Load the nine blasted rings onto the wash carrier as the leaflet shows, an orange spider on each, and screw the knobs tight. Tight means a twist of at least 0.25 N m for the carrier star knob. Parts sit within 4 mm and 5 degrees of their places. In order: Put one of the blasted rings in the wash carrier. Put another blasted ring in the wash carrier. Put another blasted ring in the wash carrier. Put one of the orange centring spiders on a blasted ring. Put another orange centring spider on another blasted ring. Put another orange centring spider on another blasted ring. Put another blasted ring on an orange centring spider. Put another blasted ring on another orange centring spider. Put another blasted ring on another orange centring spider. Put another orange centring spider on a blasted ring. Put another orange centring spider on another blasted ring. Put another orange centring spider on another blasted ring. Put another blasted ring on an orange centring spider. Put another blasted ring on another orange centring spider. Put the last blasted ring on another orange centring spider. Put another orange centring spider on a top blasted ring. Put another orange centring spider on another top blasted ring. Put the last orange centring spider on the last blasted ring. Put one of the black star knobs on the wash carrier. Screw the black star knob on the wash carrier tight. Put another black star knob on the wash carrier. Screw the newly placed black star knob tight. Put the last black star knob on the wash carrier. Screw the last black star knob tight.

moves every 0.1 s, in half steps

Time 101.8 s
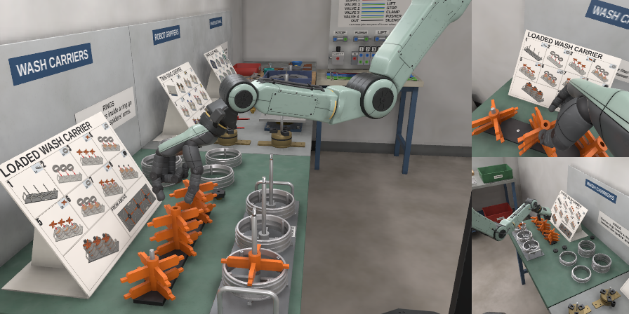C520 R466597466491594467404501528028t519524648i520588650m508552590r487548580e583552508

hold
hold
R500500500500498500500
hold
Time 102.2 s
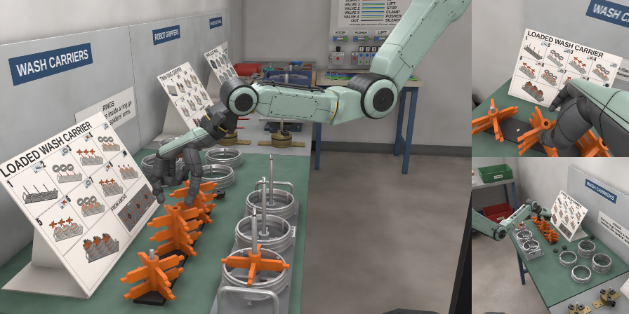C520 R466598466491594467404500527028t519524648i520588650m508552590r487548580e583553509

hold
hold
R500508500t500502501i499497500
R501518502t500504501i500495500
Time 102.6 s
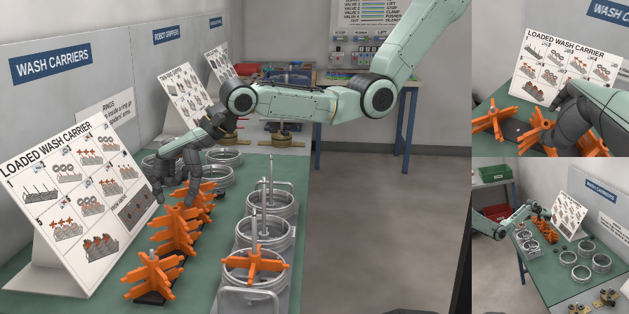C520 R466598466491594467404500527027t519524648i520588650m508552590r487548580e583553509

R501524502t500505500i500495500
R500524500t500506500i501494500
R500518500t500505500i500495500
R500512500t500504500i500495500
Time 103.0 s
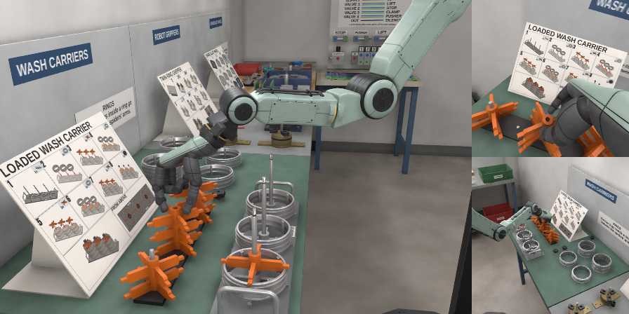C520 R466603466491594467404500527017t519530649i520581650m508552590r487548580e583553509

Rt500505500i500495500
Rt500505500i501494500
Rt500505500i501494500
Rt500505500i501494500
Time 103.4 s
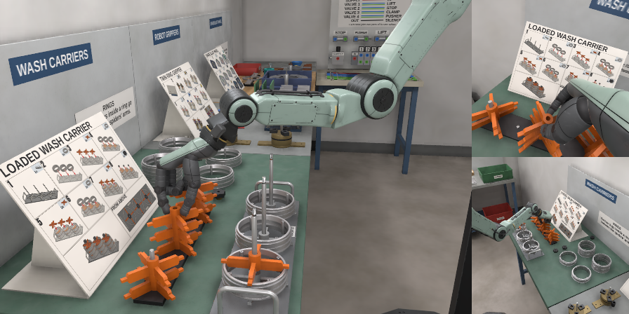C520 R466604466491594467404500527010t520535649i521576651m508552590r487548580e583553509

Rt500503499i500497499
R500502500t501508497i501492497m500500497r500501498
Rt501513496i502488496m500499496r500500496
Ri502488496
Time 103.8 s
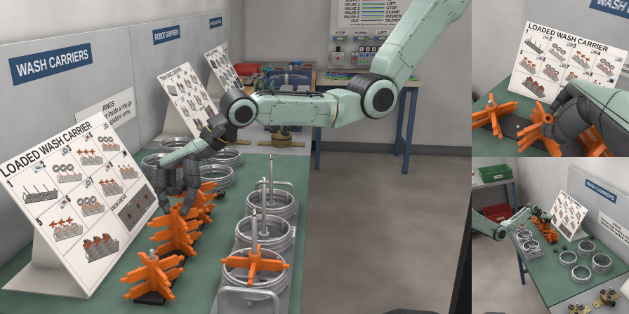C520 R466604466491594467404500527008t520536648i521574650m508552587r487549578e583553509

Rt501513497m500500496r500500497
Rm500500496r500500497
R500498500m500500496r500500497
R500492500m500500496r500501497
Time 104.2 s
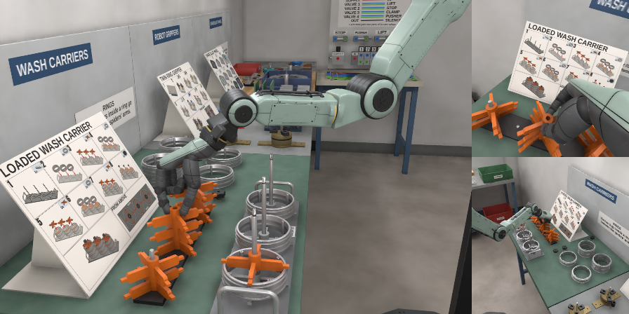C520 R466604466491594467404500527007t520536649i521574650m508552583r487548573e583553509

R500486500m500500496r500501497
R503474500
R507460500500504500500m500501497r500501497
R529446498500512500500
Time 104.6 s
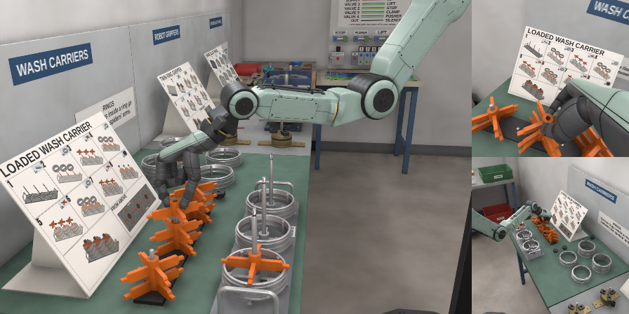C520 R467598466490594467404500529007t520537649i521574650m508552578r487550570e584553509

R552438499500520500500
R572436499500526500500m500501498r500501498
R580438497502530499500
R585444496502534499500
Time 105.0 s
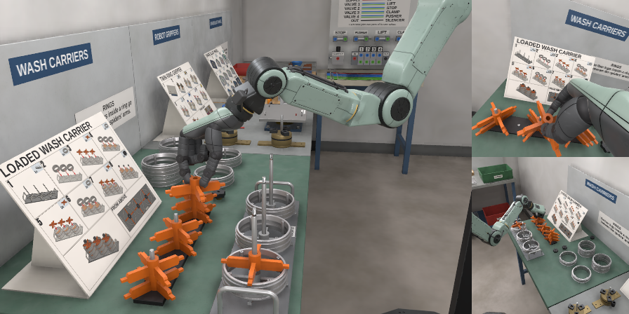C520 R481585466483594469411499546008t520537649i521574650m508554576r487551567e594559507

R586450495500536497500
R588456497500534497500
R588462497500534497500
R585470496500534497500
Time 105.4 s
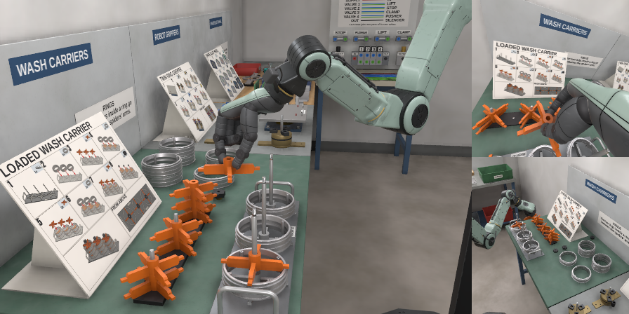C520 R500574465476594474427500568008t520537649i521574650m508554576r487551567e603562504

R580478497500532497500
R566494498500528497500
R550510497503520498500
R529518498503512498500
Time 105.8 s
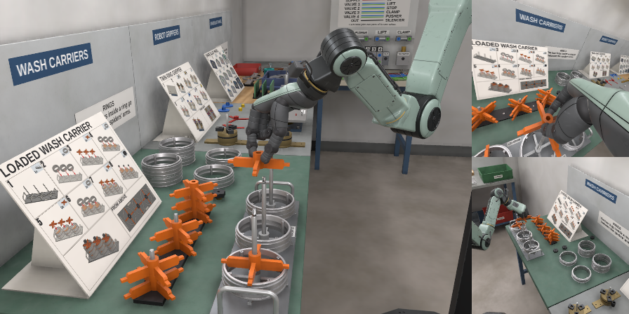C520 R515573465471594480442500582008t520537649i521574650m508554576r487551567e609564502

R512516499
R503510500
R500504500499500498500
hold
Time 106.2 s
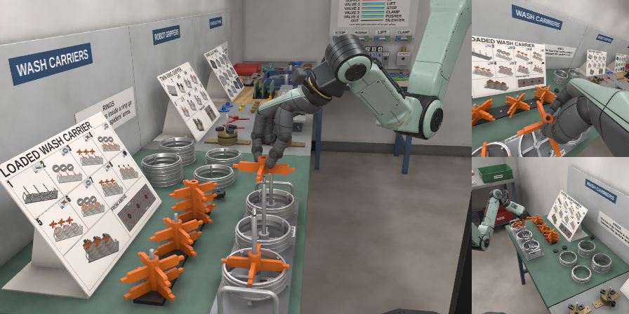C520 R516575465471594481444500583008t520537649i521574650m508554576r487551567e610564502

hold
hold
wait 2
R501506502500496500500
R503510500498494501500
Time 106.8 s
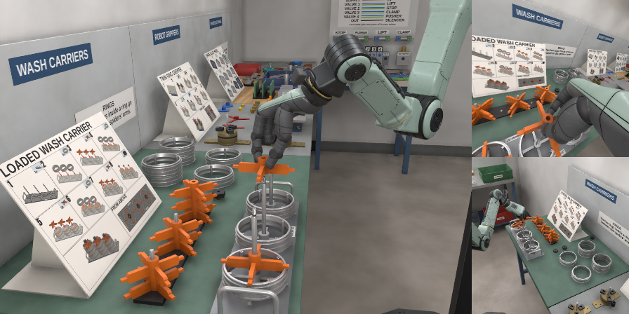C520 R516576465472594480443500582008t520537649i521574650m508554576r487551567e610565502

R503514500498496501500
R501516502
R500520500
R500524500
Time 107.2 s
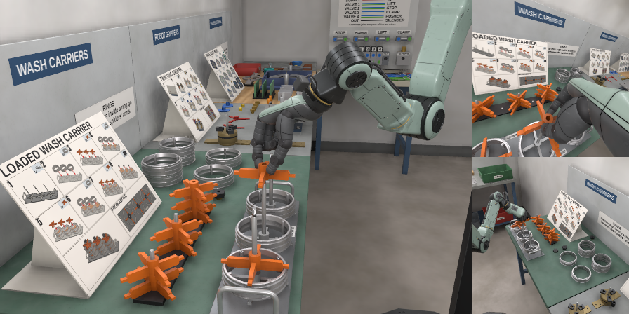C520 R516579465472594479442500581008t520537649i521574650m508554576r487551567e612566504

R500538500
R501554502
R500564500
R500566500
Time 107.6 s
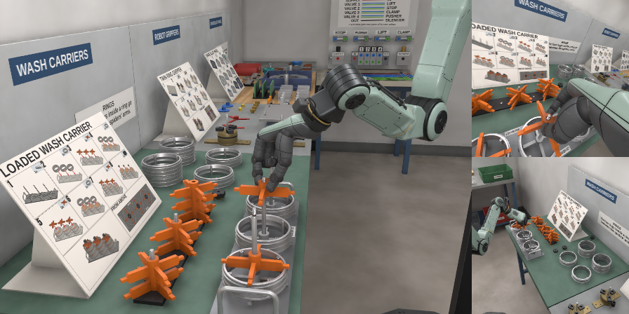C520 R516591465472594479442500581008t520537649i521574650m508554576r487551567e615567507

R500566500
R500564500
R501554502
R501542502
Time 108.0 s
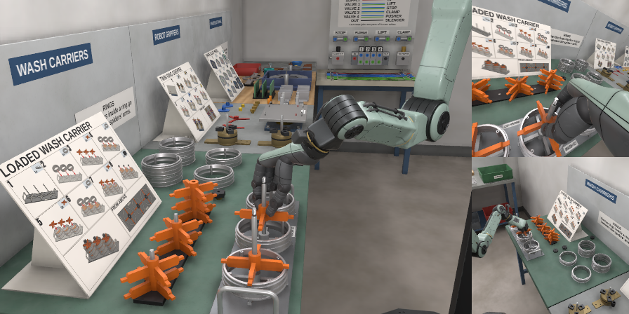C520 R516605465472594479442500581008t520537649i521574650m508554576r487551567e618568509

R500528500
R500520500
R500514500
R501510502
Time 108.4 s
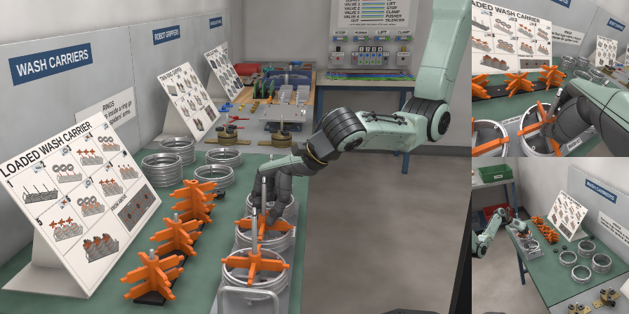C520 R516610465472594479442500581008t520537649i521574650m508554576r487551567e619569510

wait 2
R500500500t501509498i501491498
Rt500503499i500497499
Rt500499500i500501500
hold
Rt500499500
Rt500499500i500501500
Rt500497500i500503500
Rt500493500i499507500m500499503r500499504
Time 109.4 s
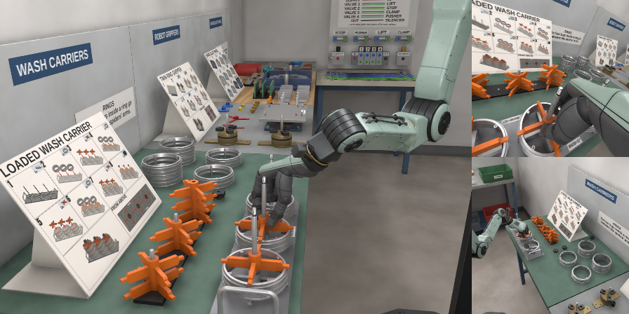C520 R516610465472594479441500581012t519534649i521577650m508554576r487551567e619569510

Ri499508500m500499505r500497507
R500496500t500499500i499501500m500500507r500498509
R500484500t500499500i500502500m500500507r500499507
R500468500t500496500i500504500m499501505r500500505
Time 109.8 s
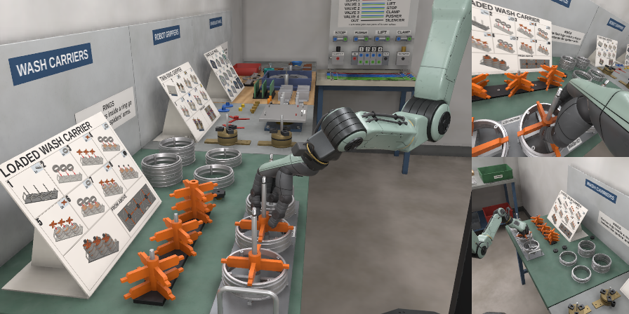C520 R516609465472594479441500581019t519529649i520582650m508553583r487549576e619569510

R500444500t500494500i500506500m499501504r500500503
R500420500m500500503
R500406500m500500502r500500501
R498404501m500500502
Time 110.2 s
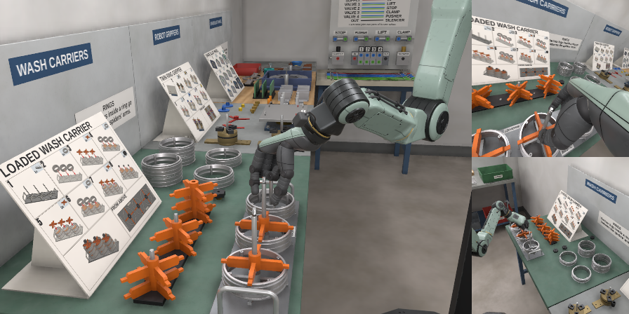C520 R516593465472594479441501581028t519524649i520588650m508553587r487549579e616568507

R492416506499496498500m500500502
R479430516500492500500
R459454536502482499500m500499501
R439474551502474499500
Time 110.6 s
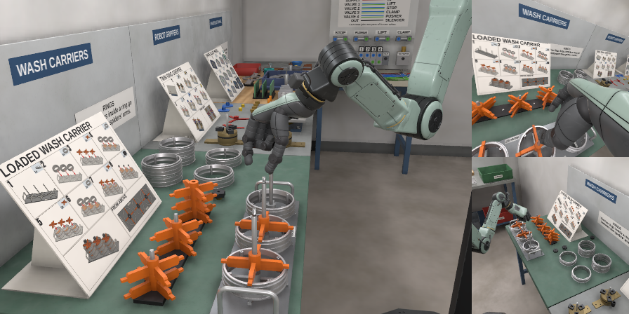C520 R512577469474594477435501576028t519523649i520589650m508553589r487548580e611566506

R428494564500470500500
R423510568500468500500
R422524569500466503500
R423530568500466503500
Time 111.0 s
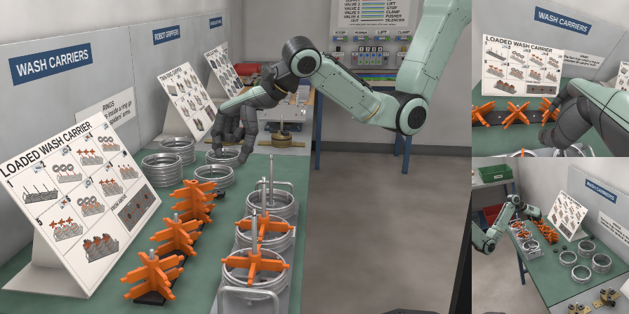C520 R496579483481594472419501558028t519523649i520589650m508552589r487548580e605565514

R427538565500468503500
R429542561500470503500
R435548557500474503500
R443548551500476503500
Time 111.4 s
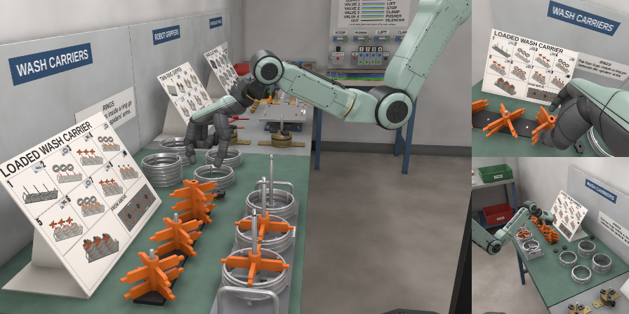C520 R480588496488594468407501538028t519523649i520589650m508552589r487548580e597563521

R457548540500482503500
R472540526500490503500
R487532512501494502500
R494520505
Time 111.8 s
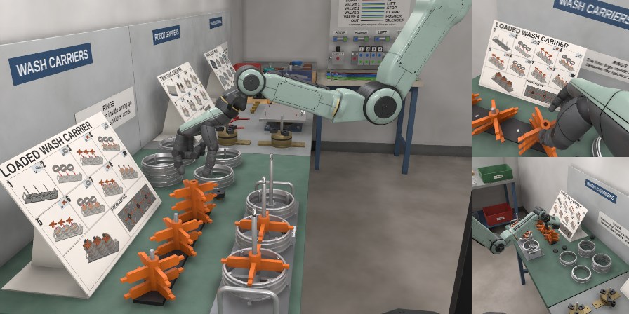C520 R474596502491594467404501527028t519523649i520589650m508552589r487548580e593561524

R498510501
hold
hold
hold
hold
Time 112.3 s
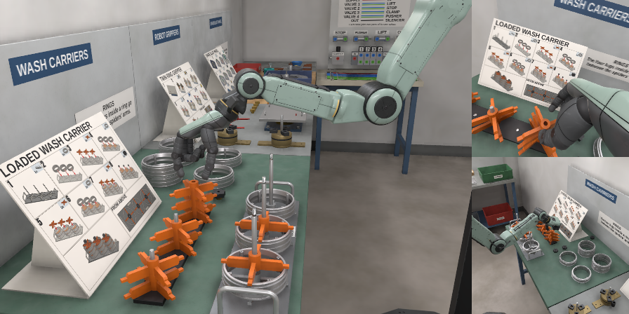C520 R473598503491594467404500528028t519523649i520589650m508552589r487548580e593561524

R499510498t500502500i499498500
R499520498t500505500i500495500
R499524498t500505500i500495500
R500524500t500505500i501494500
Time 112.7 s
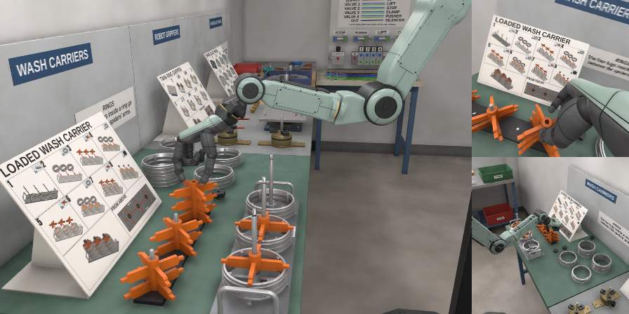C520 R473601502491594467404500528022t520527649i520585650m508552589r487548580e594561524

R500518500t500504500i500494500
R501512502t500504500i500494500
R503506500t500504500i500494500
Rt500504500i501494500
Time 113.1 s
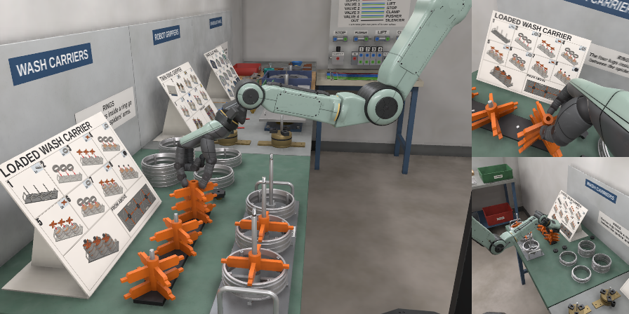C520 R473604502491594467404500528014t520532649i520578650m508552589r487548580e594562524

Rt500504500i501494500
Rt500504500i501494500
Rt500502499i500497499
Rt500506498i501493497m500500499r500500498
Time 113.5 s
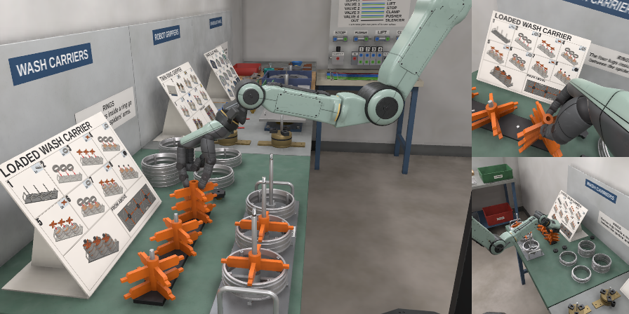C520 R473604502491594467404500528010t520534649i521574651m508552589r487548580e594562524

Rt501511497i502489496m500500496r500500496
Rt501513497i502488496
Rm500500496r500500496
Rm500500496r500500497
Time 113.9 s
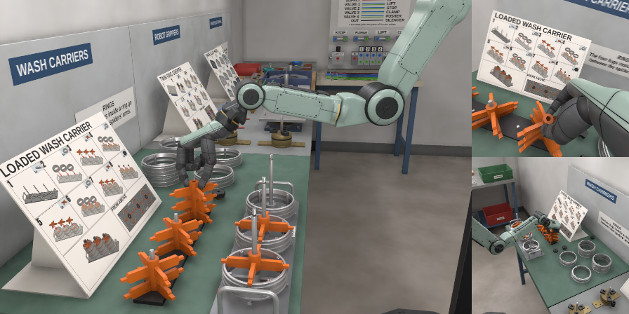C520 R473604502491594467404500528008t520535648i521573650m508552585r487549575e594562524

R500498500m500500496r500500497
R498492501m500500496r500501497
R500486500
R502474499m500500496r500501497
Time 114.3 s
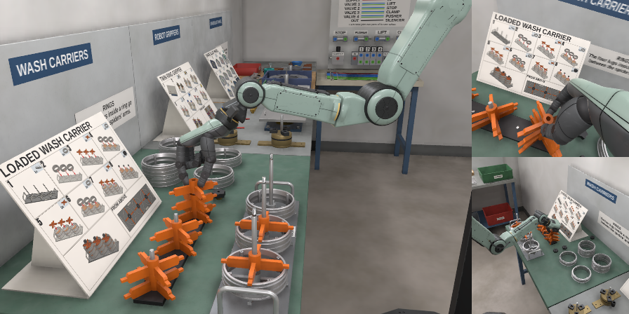C520 R473603502490594467404500528008t520535648i521573650m508553580r487549571e594561524

R507462500500502500500
R527446500500512500500m500501497r500501497
R552438499499520498500
R570436497500526500500
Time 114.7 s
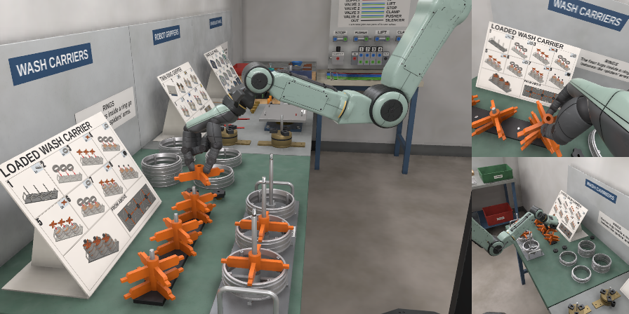C520 R479592502488594468407500536009t520535648i521573650m508554577r487550568e598563524

R580438497500530500500m500501499r500501499
R586444498500534497500
R588450497500534497500
R586456495500534497500
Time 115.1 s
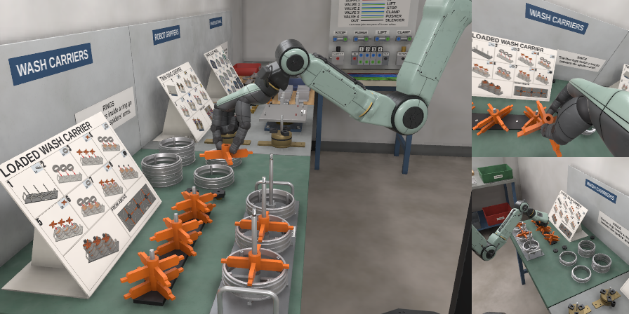C520 R497579502479594472418499558009t520535648i521573650m508555576r487551567e610568521

R586460498500534497500
R585468496500534497500
R582480496500532497500
R568496497500526497500
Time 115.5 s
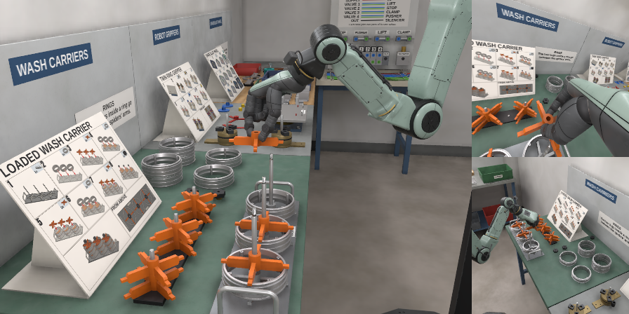C520 R516572501473594478436499577009t520535648i521573650m508555576r487551567e619570520

R549510498500520497500
R527518500500512497500
R512518499
hold
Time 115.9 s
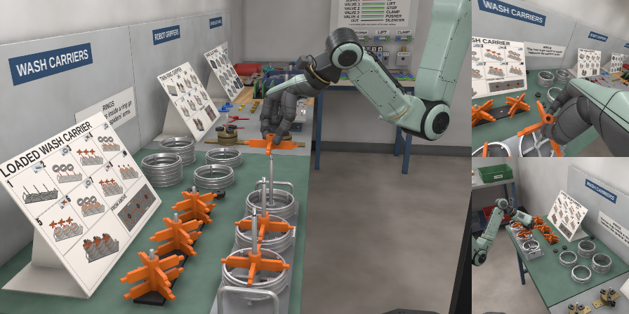C520 R523575501471594481444500583009t520535649i521573650m508555576r487551567e624571520

hold
R500500500
hold
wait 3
R500506500499500498500
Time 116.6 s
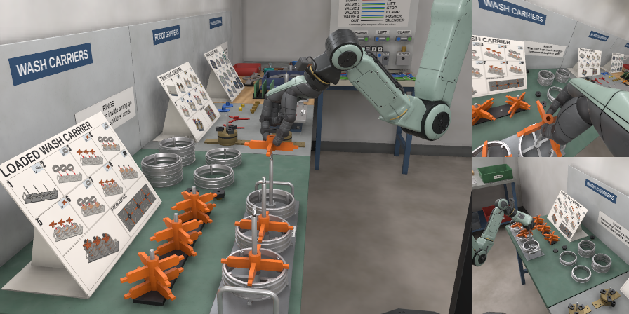C520 R523575501472594481444500583009t520535648i521573650m508555576r487551567e624571520

R498512501496498498500
R500516503496498498500
R501516502
R500520500
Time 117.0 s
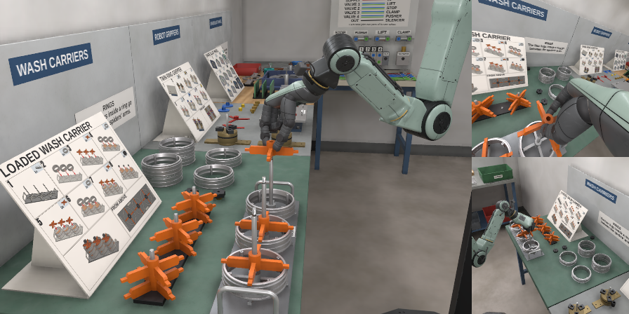C520 R523579501473594479443503582009t520535648i521573650m508555576r487551567e625571521

R500524500
R500540500
R500556500
R503564500
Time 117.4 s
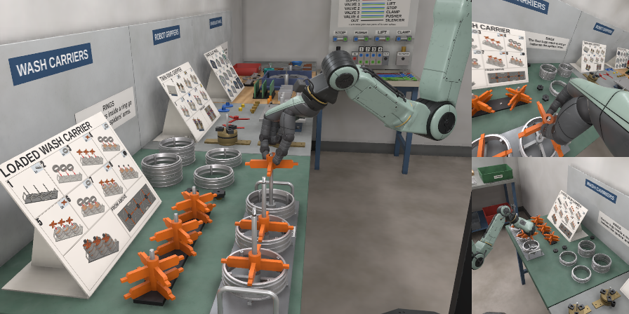C520 R523589501474594479443503582009t519535648i521573650m508555576r487551567e629572523

R502566499t503512497
R500566500
R500562500
R502552499
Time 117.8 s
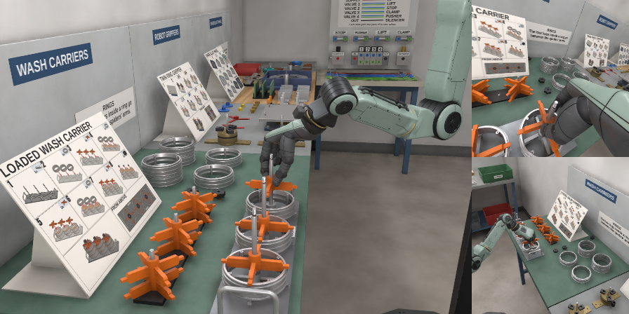C520 R523603501474594479443503582009t521535648i521573650m508555576r487551567e634573525

R500542497
R500530500
R500522500
R500516500
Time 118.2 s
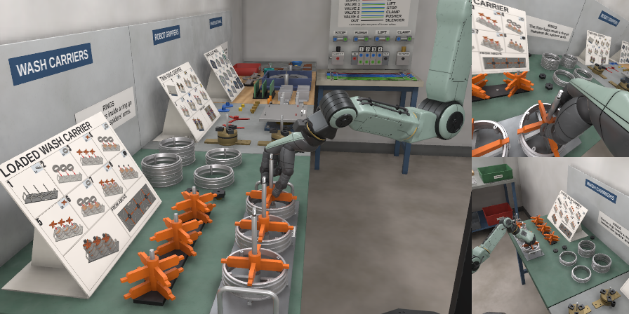C520 R523610501473594479443503582009t521536648i521573650m508555576r487551567e636573526

R499508498
R499504498
hold
Rt500512497
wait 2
R500500500
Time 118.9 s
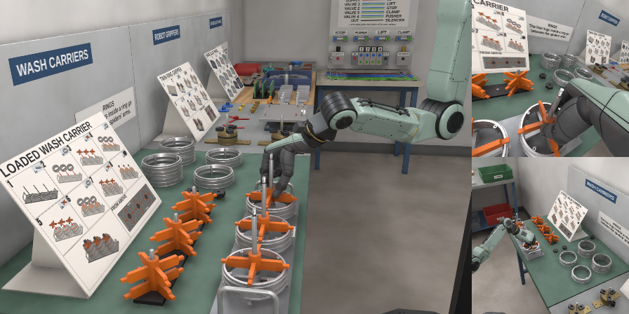C520 R523610501473594478443502582009t521536648i521573650m508555576r487551567e636573526

R500496500
R499494498
R499494498500498500500
R502492499502490503500
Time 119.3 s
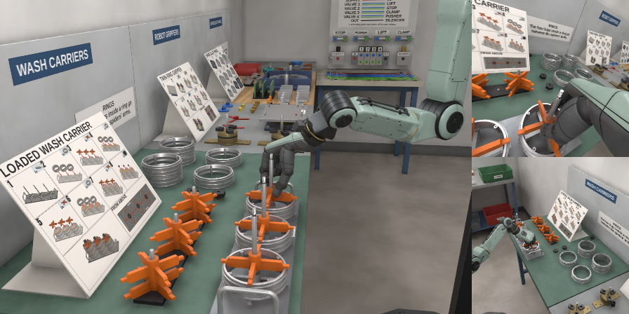C520 R523609501474594478442502581009t520536648i521573650m508555576r487551567e636573526

R503492500502482506500
hold
R500500500
R499504498500498500500
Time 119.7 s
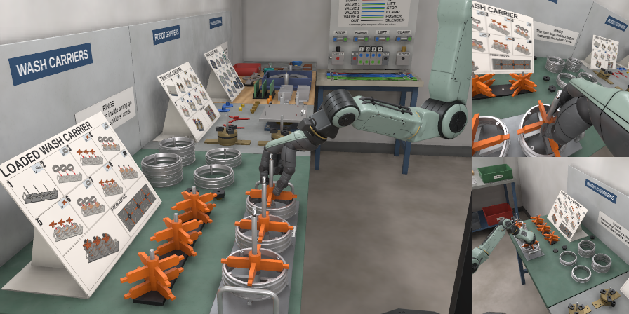C520 R523609501473594477436500577009t520536648i521573650m508555576r487551567e638573527

R500506500
R500508500
R500508500
R500506500
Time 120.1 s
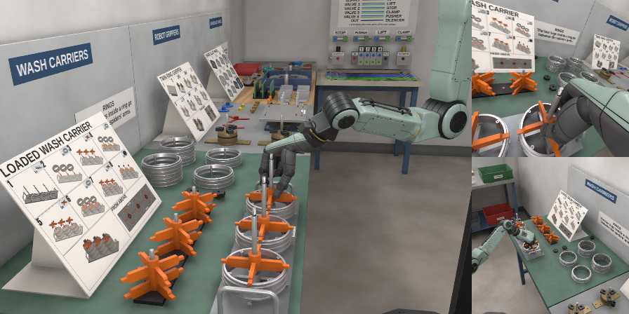C520 R523610501473594477435500576009t520536648i521573650m508555576r487551567e639573528

R502506499
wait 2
R500502500t500506499i501494499
R500500500t499500500i500499500
Rt500499500i500501500
hold
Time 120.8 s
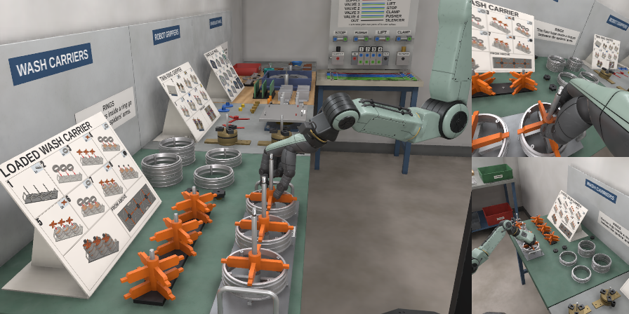C520 R523610501473594477435500576011t520535649i521575650m508555576r487551567e639573528

Rt500499500i500500499
Rt500499500i500501500
Rt500495500i499505500m500500501r500500501
Rt499492500i498510500m500501504r500498506
Rt500494500m500498508r500497508
Ri499504500m500498509r500497508
